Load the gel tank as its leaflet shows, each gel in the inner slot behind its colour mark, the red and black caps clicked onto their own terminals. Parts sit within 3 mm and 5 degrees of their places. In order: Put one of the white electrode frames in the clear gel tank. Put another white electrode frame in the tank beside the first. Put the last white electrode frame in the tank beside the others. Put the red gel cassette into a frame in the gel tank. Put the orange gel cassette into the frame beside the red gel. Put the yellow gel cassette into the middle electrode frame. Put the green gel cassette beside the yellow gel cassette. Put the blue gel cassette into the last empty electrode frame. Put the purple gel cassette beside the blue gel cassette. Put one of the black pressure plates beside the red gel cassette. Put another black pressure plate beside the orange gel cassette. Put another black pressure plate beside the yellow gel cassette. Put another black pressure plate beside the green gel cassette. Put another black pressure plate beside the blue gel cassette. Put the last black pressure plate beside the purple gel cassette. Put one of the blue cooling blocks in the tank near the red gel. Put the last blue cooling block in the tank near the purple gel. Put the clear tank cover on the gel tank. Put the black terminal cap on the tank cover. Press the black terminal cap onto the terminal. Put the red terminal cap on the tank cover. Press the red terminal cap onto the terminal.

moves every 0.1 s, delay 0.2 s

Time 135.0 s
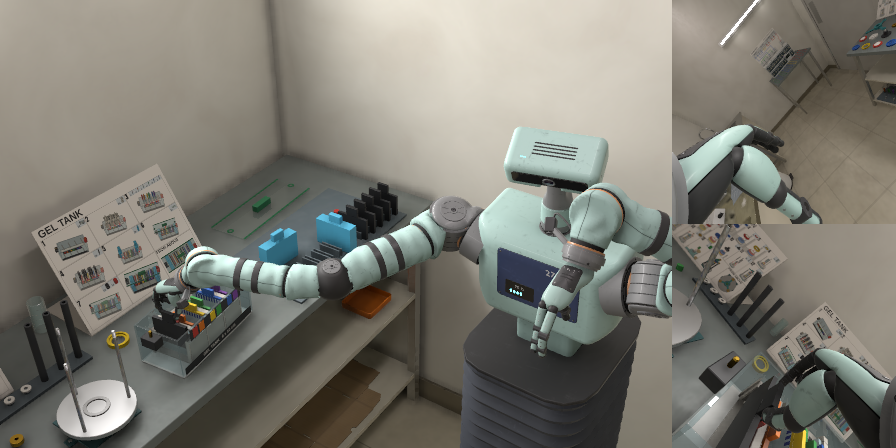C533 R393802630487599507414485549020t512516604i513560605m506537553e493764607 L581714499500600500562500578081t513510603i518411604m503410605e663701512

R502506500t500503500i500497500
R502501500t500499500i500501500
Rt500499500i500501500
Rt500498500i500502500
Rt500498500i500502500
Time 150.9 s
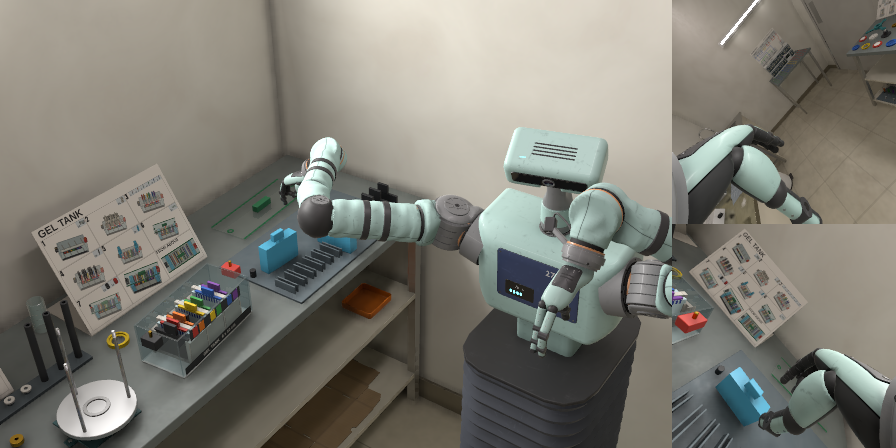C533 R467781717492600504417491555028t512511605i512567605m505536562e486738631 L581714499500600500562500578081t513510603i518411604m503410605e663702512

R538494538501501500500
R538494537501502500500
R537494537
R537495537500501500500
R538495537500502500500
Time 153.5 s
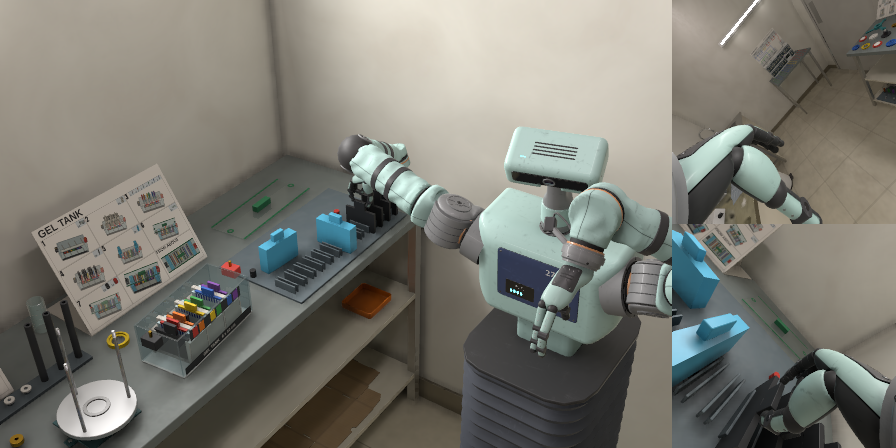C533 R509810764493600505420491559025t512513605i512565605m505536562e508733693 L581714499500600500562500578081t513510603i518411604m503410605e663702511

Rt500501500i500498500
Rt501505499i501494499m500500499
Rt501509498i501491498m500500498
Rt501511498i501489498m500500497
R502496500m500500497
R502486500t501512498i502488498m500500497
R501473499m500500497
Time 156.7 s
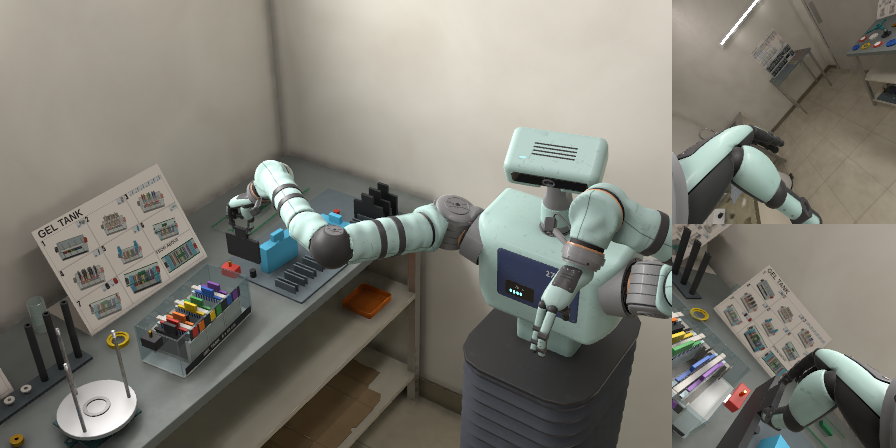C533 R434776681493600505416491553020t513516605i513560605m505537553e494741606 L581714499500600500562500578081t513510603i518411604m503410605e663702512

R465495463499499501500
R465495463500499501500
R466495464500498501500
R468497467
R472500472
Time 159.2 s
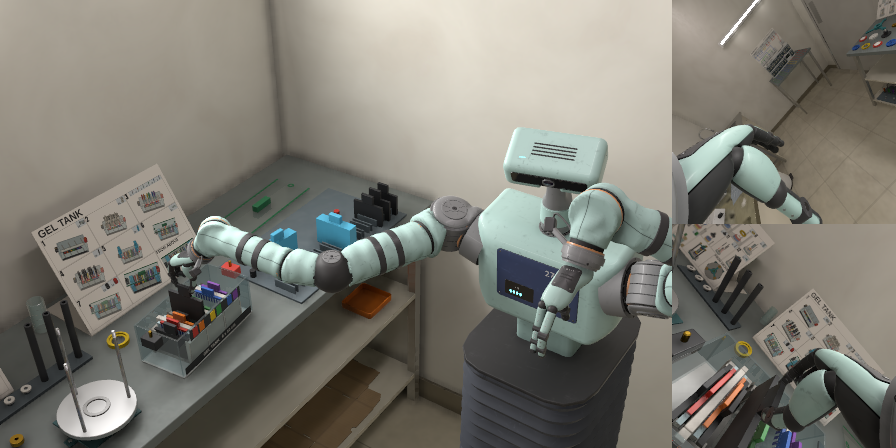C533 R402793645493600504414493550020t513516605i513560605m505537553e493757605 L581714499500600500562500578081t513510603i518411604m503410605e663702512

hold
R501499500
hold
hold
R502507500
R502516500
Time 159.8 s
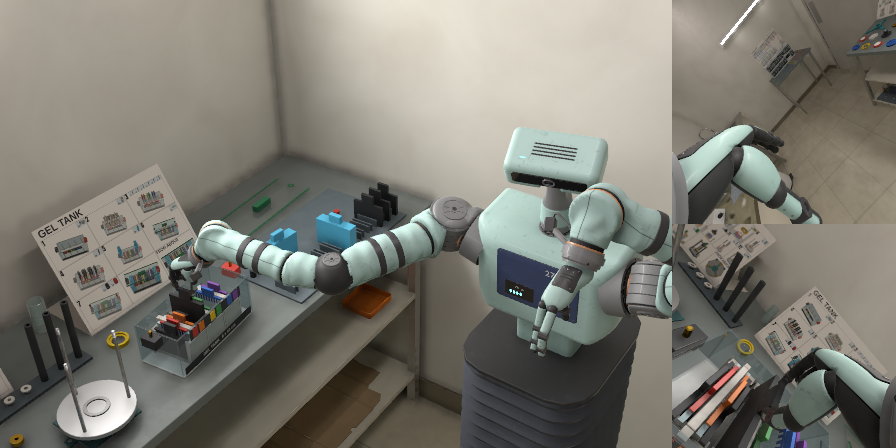C533 R401796645493600504414493550020t513516605i513560605m505537553e493758606 L581714499500600500562500578081t513510603i518411604m503410605e663702512

R501521501
R501523501e501512502
R502519500
R502513500t501509498i501492498
R502507501t500503500i500497500
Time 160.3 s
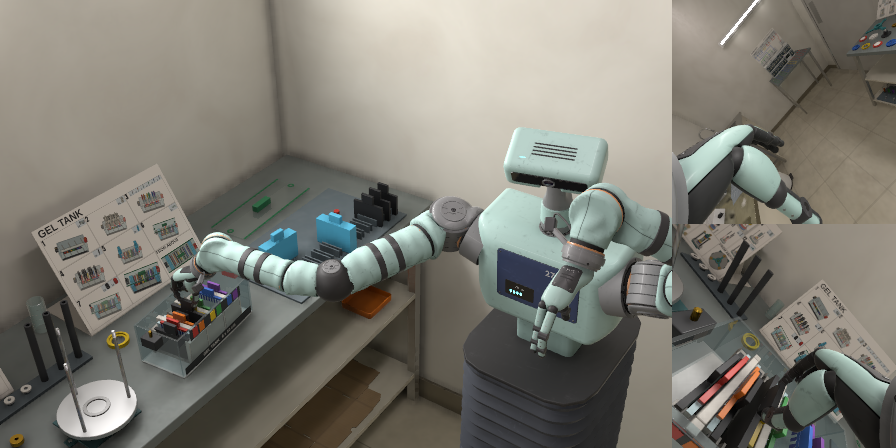C533 R401805645493600503414493550020t513516605i513560605m505537553e493764606 L581714499500600500562500578081t513510603i518411604m503410605e663702512

Rt500499500i500501500
Rt500499500i500501500
R501498500t500498500i500502500
Rt500498500i500502500
Rt500495500i500506500m500500501
Rt500497500i500505500m500499505
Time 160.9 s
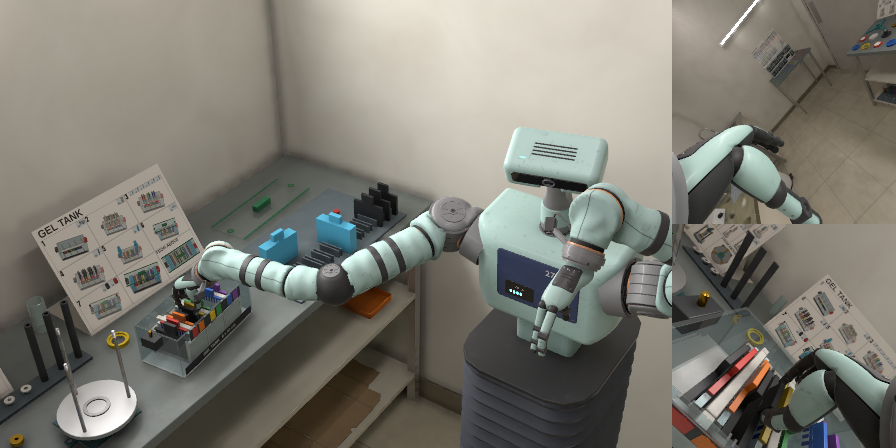C533 R402810645493600503414492550022t513515605i513562606m505537553e494766607 L581714499500600500562500578081t513510603i518411604m503410605e663702512

R502498500m500500505
Ri500501500m500500505
Rm500500505
R501493501
R501480501t500501500
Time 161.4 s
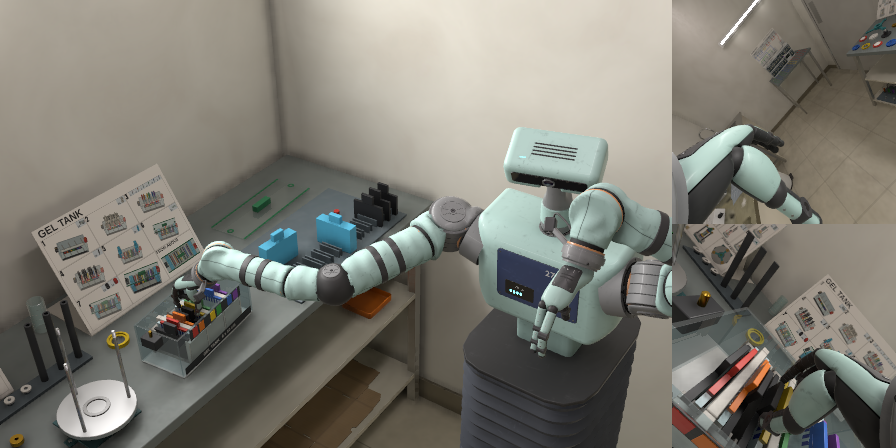C533 R402810645493600504414492550029t512511605i513567606m505537558e494766606 L581714499500600500562500578081t513510603i518411604m503410605e663702512

R503465501m500500501
R506454504
R512455511
R524468524
R534482534500501500500
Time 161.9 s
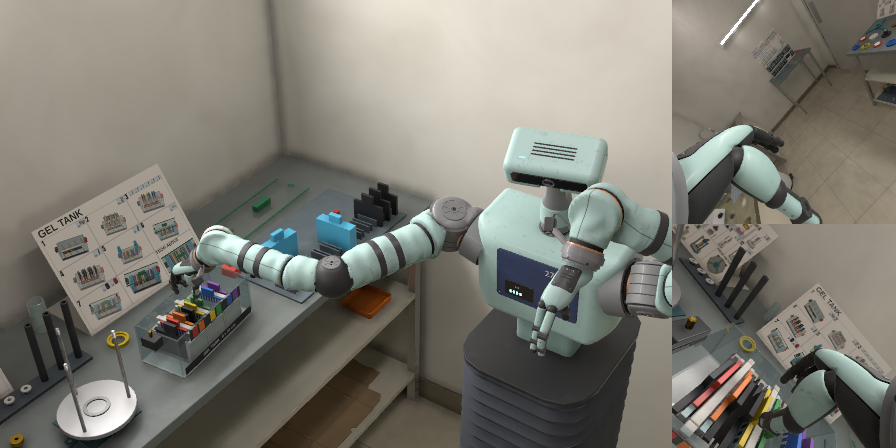C533 R402797645493600503414492550028t513511605i513567606m505536562e493759605 L581714499500600500562500578081t513510603i518411604m503410605e663702512

R537490537e503489494
R538494538500501500500
R539495539
R539495540501501499500
R539495539501502499500
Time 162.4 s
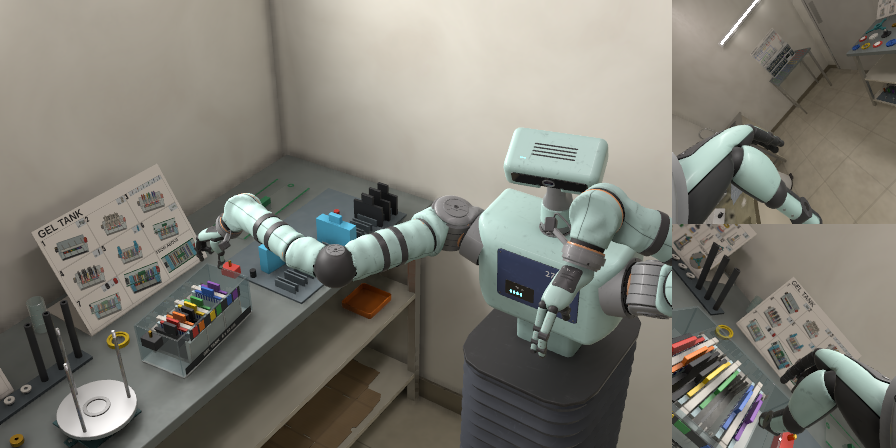C533 R418787663492600503414492551028t513512605i513567606m505536562e495751602 L581714499500600500562500578081t513510603i518411604m503410605e663702512

R538495539
R538495539500501500500
R539495539
R539495539500501499500
R538494538500502499500
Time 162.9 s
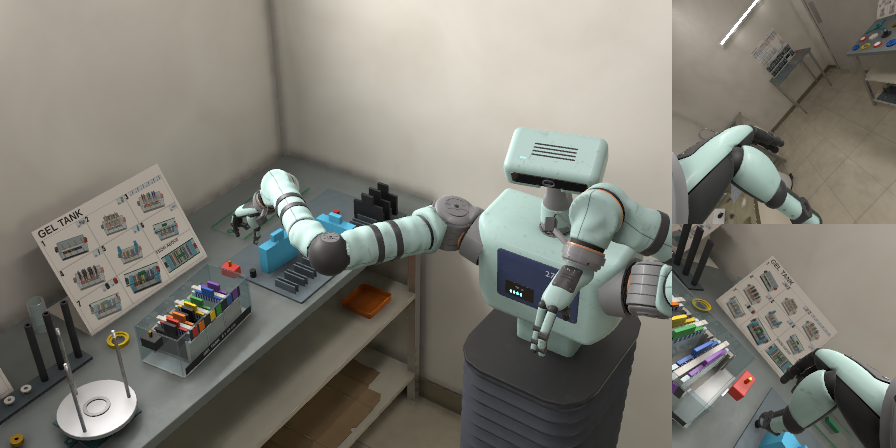C533 R438785686492600504415491553028t513512605i513567606m505536562e492746608 L581714499500600500562500578081t513510603i518411604m503410605e663702512

R538494538
R538494538
R538494539500501500500
R538495539
R538495538501502500500
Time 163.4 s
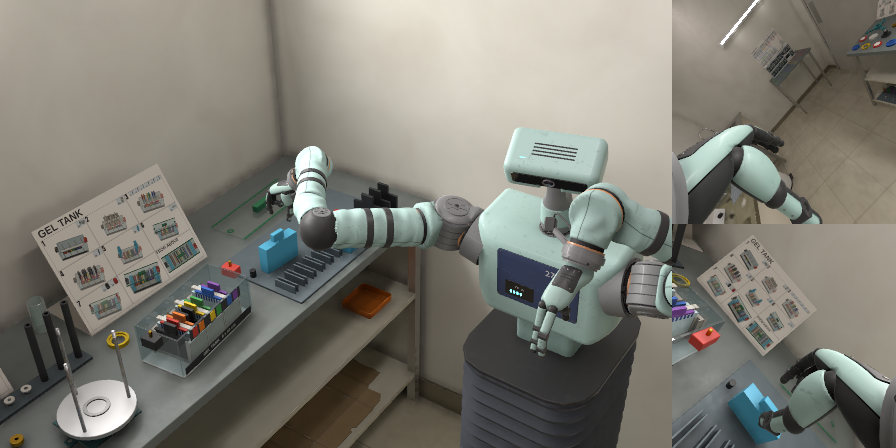C533 R458782708493600504416492554028t513512605i513567606m505536562e487740625 L581714499500600500562500578081t513510603i518411604m503410605e663702512

R539494538
R539494538500501500500
R538495538500501500500
R538495538
R539494538501501500500
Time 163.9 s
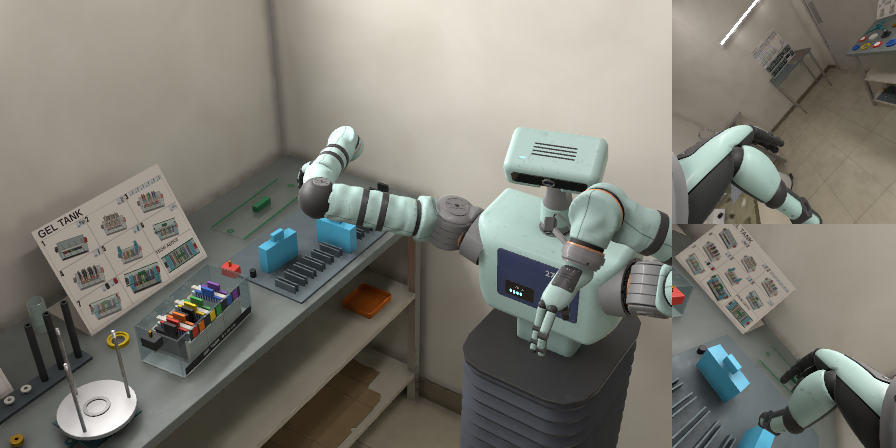C533 R478780731493600504417492556028t513512605i513567606m505536562e486735649 L581714499500600500562500578081t513510603i518411604m503410605e663702512

R539494538
R538494538500501500500
R538494538500502500500
R538498537
R537507535501501501500
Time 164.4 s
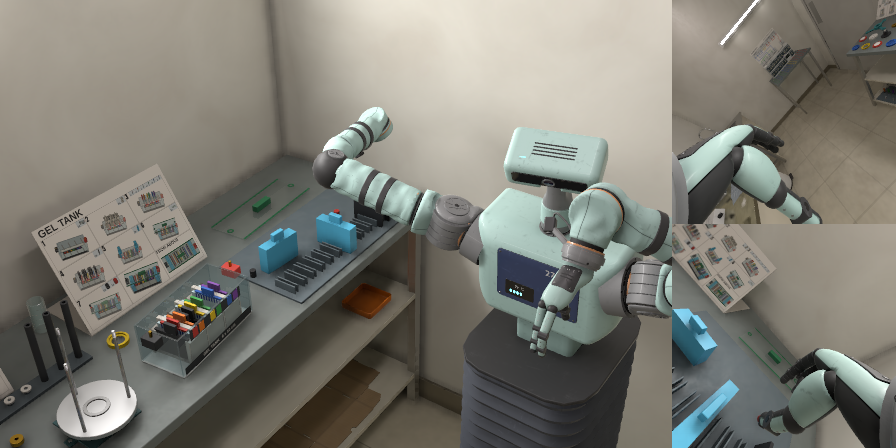C533 R498778753493600504418492557028t513512605i513567606m505536562e495732675 L581714499500600500562500578081t513510603i518411604m503410605e663702511

R531519530501501501500
R521534520501501500500
R511542510
R504540503
R500533500
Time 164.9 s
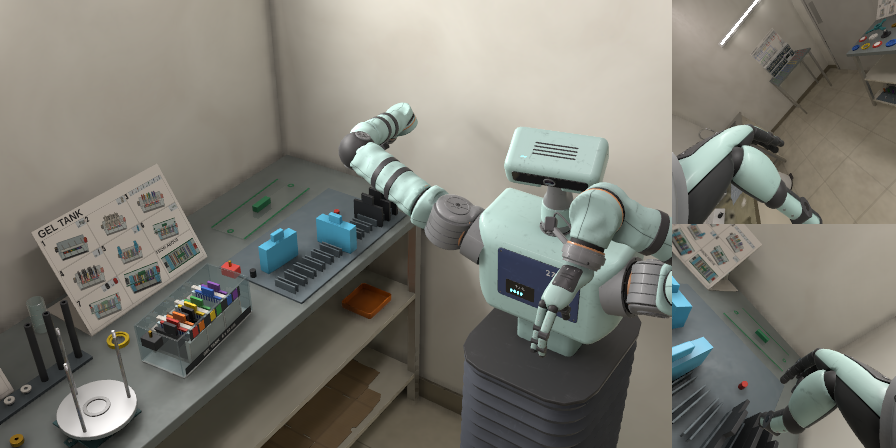C533 R514784770492600504419491558028t513512605i513567606m505536562e509732694 L581713499500600500562500578081t513510603i518411604m503410605e663702511

R500523499
R501514499
R501505499
hold
hold
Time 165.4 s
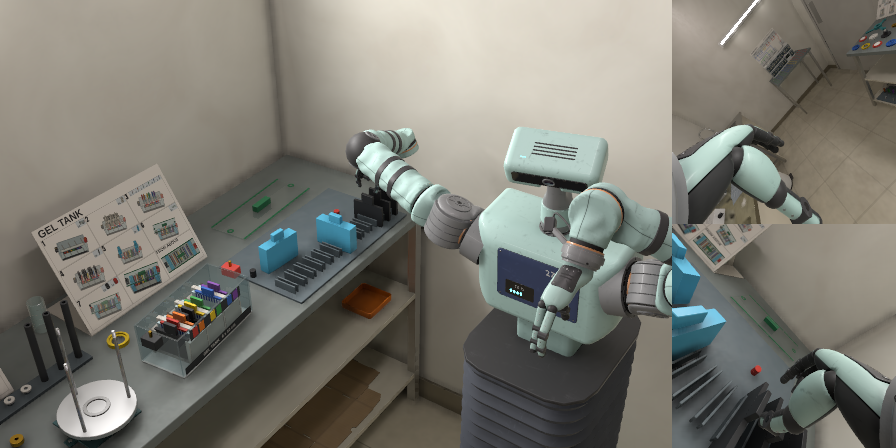C533 R515804772493600505419491559028t513512605i513567606m505536562e513734698 L581714499500600500562500578081t513510603i518411604m503410605e663702511

R501504500
R501510500
R502512500
R501510500t500503500i500497500
R501506500t500505500i500495500
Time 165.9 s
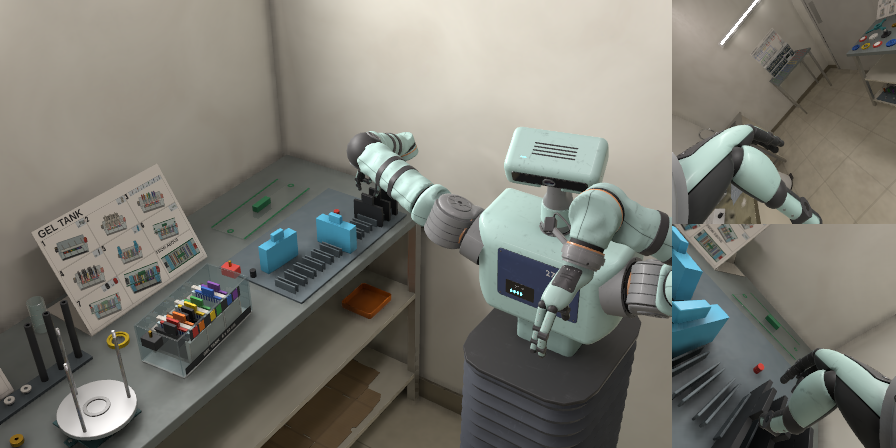C533 R515806772493600505419491559028t513512605i513567606m505536562e514735699 L581714499500600500562500578081t513510603i518411604m503410605e663702511

R501502500i500495500
R501500500t500505500i500494500
Rt500505500i500494500
Rt500501499i500497499
Rt501505499i501493499m500500499
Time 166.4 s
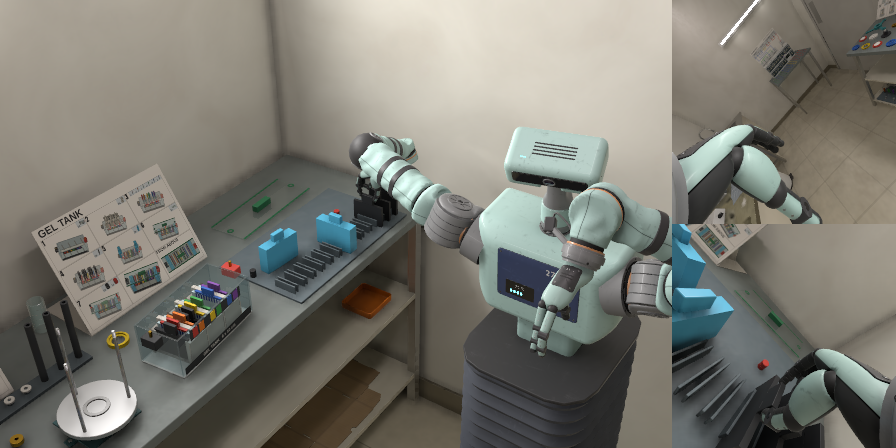C533 R515811772493600505419491559021t513516605i513562606m505536562e515736700 L581714499500600500562500578081t513510603i518411604m503410605e663702511

Rt501510498i502490498m500500497
Rt501512498i501489498
R501496500t501513498i501489498m500500497
R501486499m500500497
R501473499
R500461498t500511498i501488497m500500497
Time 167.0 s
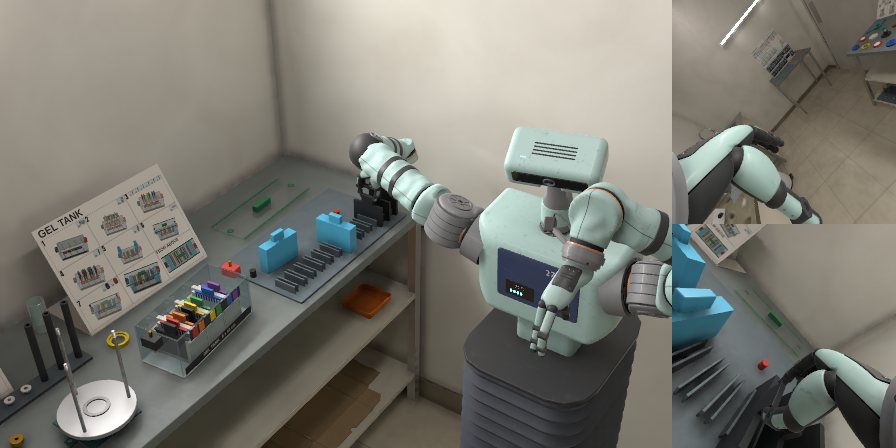C533 R515811772493600505419491559019t513517604i513561606m505537559e515736700 L581714499500600500562500578081t513510603i518411604m503410605e663702511

R498453495
R489454488
R481460480m500500498
R473472472
R467483466500499500500
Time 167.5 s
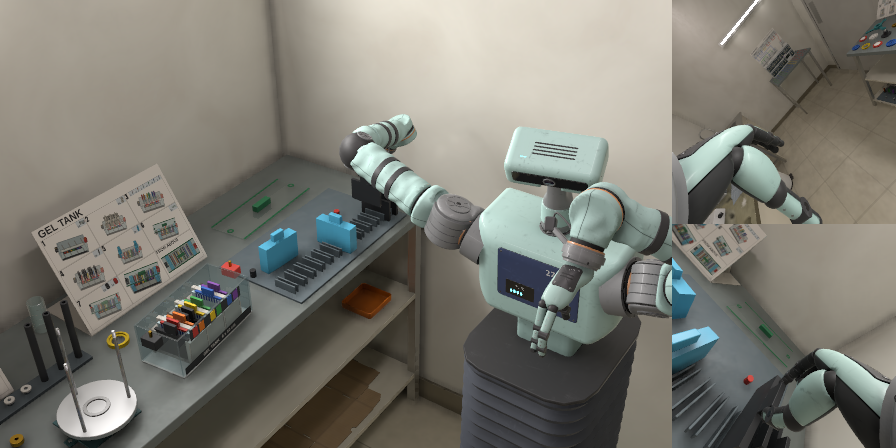C533 R513790769493600505420491559019t513517605i512560605m505537555e508732692 L581713499500600500562500578081t513510603i518411604m503410605e663702511

R465490463500498500500m500501499
R465494463e475504460
R465495464499499501500
R465495464
R465495463499498500500
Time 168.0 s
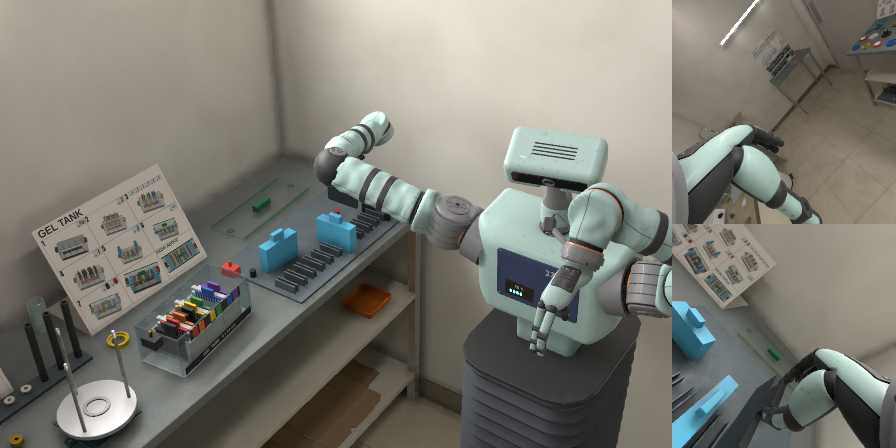C533 R495781750493600506419491557019t513517605i512560605m505537553e493732670 L581714499500600500562500578081t513510603i518411604m503410605e663702511

R465495463
R465495464
R464495464499499500500
R465495464500498500500
R465494464500498501500
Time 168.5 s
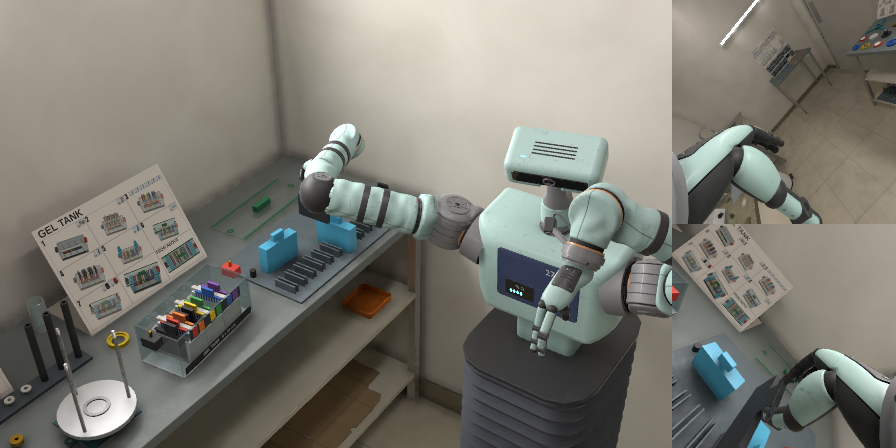C533 R475780729493600505418491556020t513517605i512560605m505538553e486734645 L581714499500600500562500578081t513510603i518411604m503410605e663702511

R465494464
R465495464
R466495464500499500500
R465495463500498500500
R465495464
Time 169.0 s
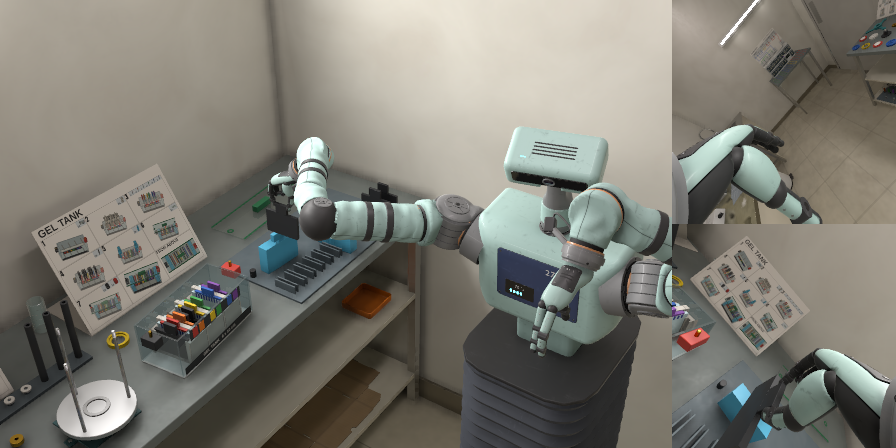C533 R456778707493600505416491554019t513517605i512560605m505538553e488737623 L581714499500600500562500578081t513510603i518411604m503410605e663702512

R465494464
R465494464499499501500
R465494464499498501500
R465494464
R465495464500499500500
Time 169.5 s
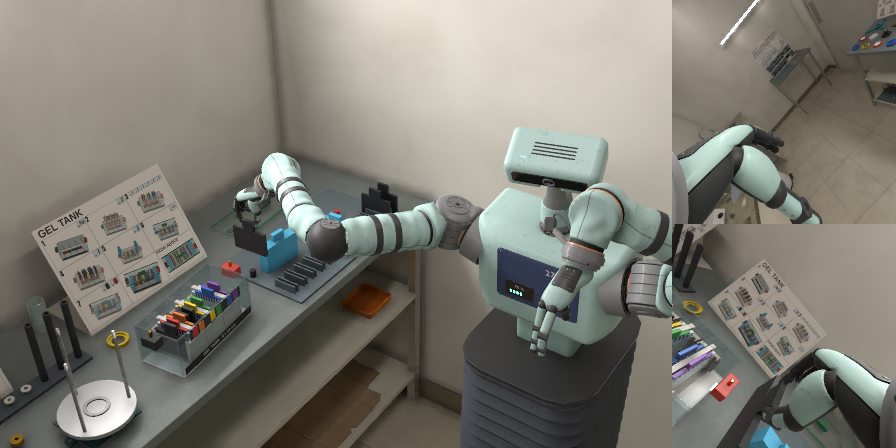C533 R438776688493600505416491553019t513517605i512560605m505538553e492740609 L581714499500600500562500578081t513510603i518411604m503410605e663702512

R465495464
R465495464500498501500
R468497467
R473501472
R482510481
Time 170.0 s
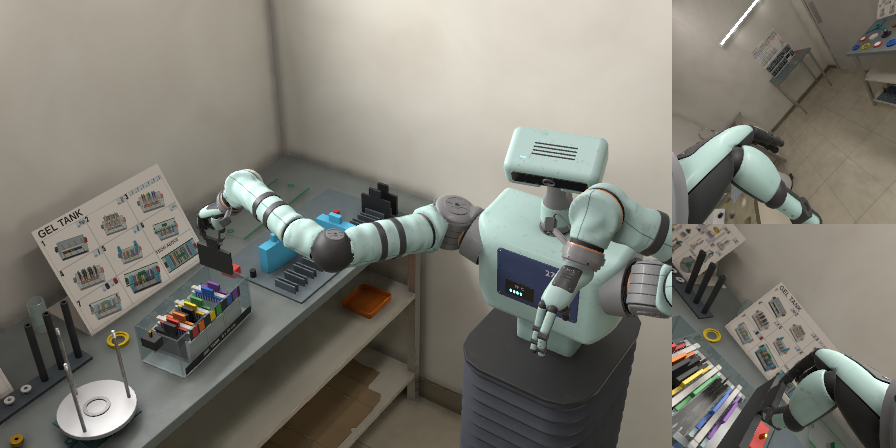C533 R416774664493600505414492551019t513517605i512560605m505538553e494743605 L581714499500600500562500578081t513510603i518411604m503410605e663702512

R491517490
R498516497
R501510500
R502504501
R502500500500499500500
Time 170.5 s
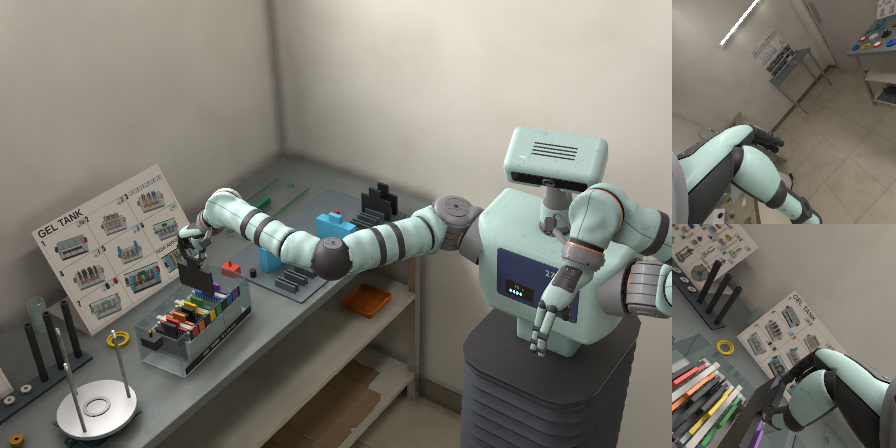C533 R407780654493600504414491550019t513517605i512560605m505538553e493749605 L581714499500600500562500578081t513510603i518411604m503410605e663702512

R502498500
hold
hold
R501501501499500500500
R502505501499500499500
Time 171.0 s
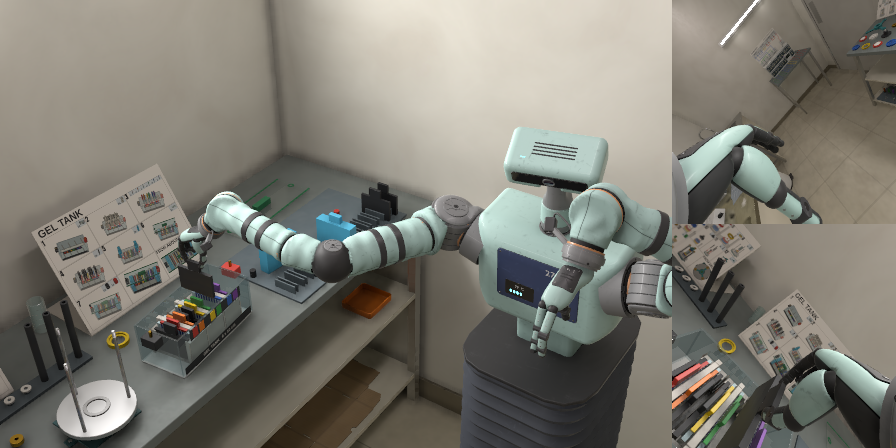C533 R407782654493600504414491549020t513517605i512560605m505538553e493750605 L581714499500600500562500578081t513510603i518411604m503410605e663702512

R502511500
R501515500
R501516501
R502515500
R502512500
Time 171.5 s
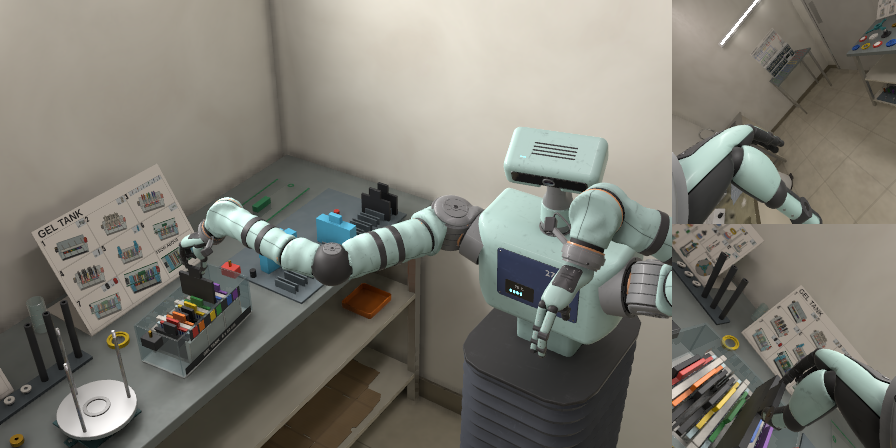C533 R407787654494600504413493550019t513517605i512560605m505538553e493753605 L581714499500600500562500578081t513510603i518411604m503410605e663702512

R502507501
R502505501
R502505500
hold
R501499500
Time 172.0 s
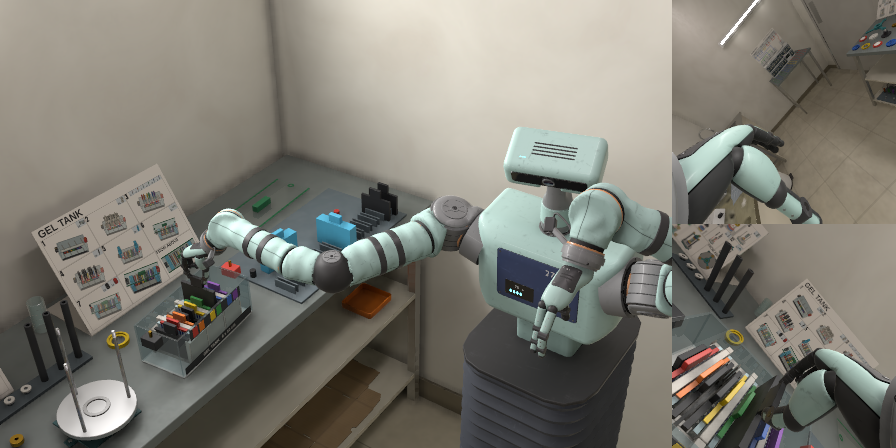C533 R407794655494600504413493550020t513517605i512560605m505538553e493757605 L581714499500600500562500578081t513510603i518411604m503410605e663702512

hold
hold
R502506500
R502516500
R501521501
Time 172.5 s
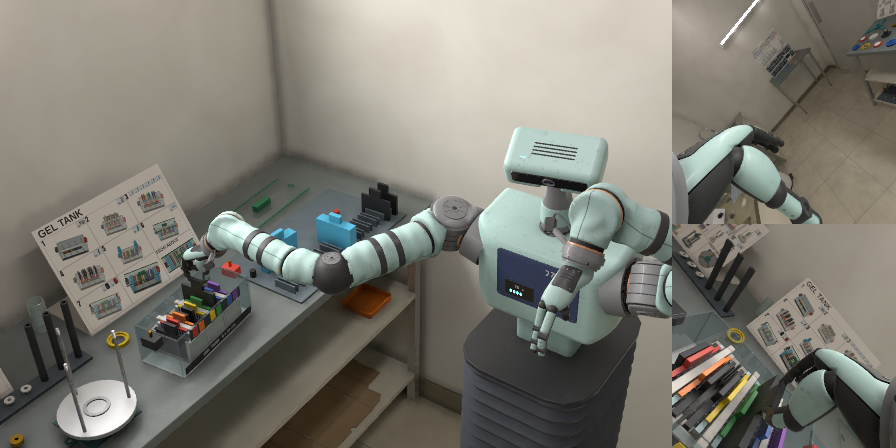C533 R407796655494600504413493550020t513517605i512560605m505538553e493758605 L581714499500600500562500578081t513510603i518411604m503410605e663702512

R501523501
R501520501
R502513500t500509498i501492498
R502506500t500503500i500497500
R502501500t500499500i500501500
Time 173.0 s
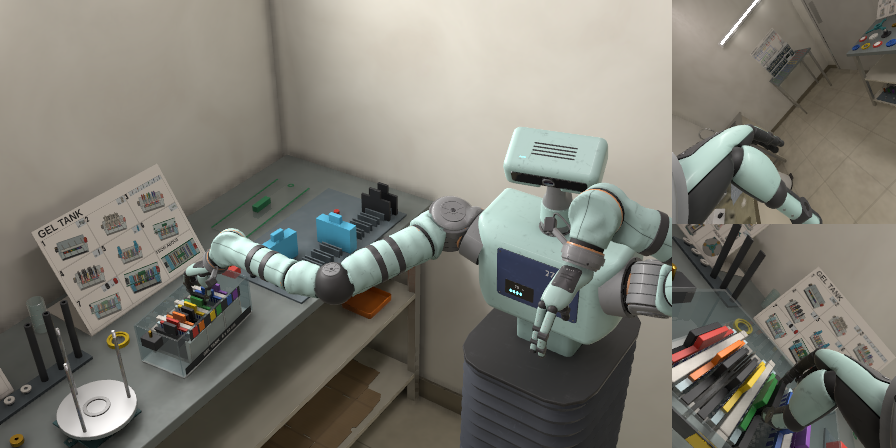C533 R407808655494600504413493550020t513517605i512560605m505538553e494765606 L581714499500600500562500578081t513510603i518411604m503410605e663702512

Rt500499500i500501500
Rt500498500i500502500
R501498501t500498500i500502500
Rt500495500i500505500m500500501
Rt500497500m500499505
Rm500499506
